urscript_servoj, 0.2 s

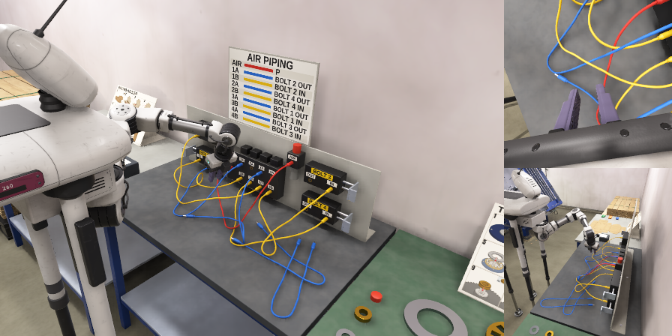R joints -51 112 89 111 -96 -101 -138, 706 35 1029, 6 40 -92, 98 -17 -1, 26. Torso joints 649. Base. Camera -150 -853 1705, 69 57 -46, 65 -76 4
servoj([-0.8891, 1.9566, 1.5577, 1.9352, -1.6677, -1.7640, -2.4102])
rq_move(195)
set_torso([0.649])
set_base([0.000, 0.000, 0.0000])

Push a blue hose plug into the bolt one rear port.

servoj([-0.9228, 1.9520, 1.5770, 1.9809, -1.7572, -1.8182, -2.7185])
rq_move(189)
set_base([0.000, 0.000, -0.0002])
